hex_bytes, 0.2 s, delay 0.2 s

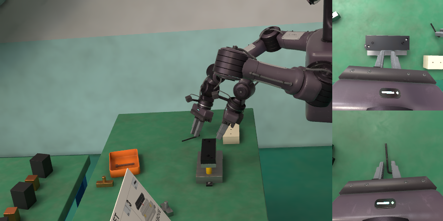R 32 1030 2047, -39 90 -20, -45 0 90, 21. L 122 896 1748, -46 88 9, 18 0 98, 19. Base. Camera 1053, -4 41 91, 100 9 0

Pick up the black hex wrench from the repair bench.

7FC802812800800800D007FD7FF7FC800800800D4A800800800
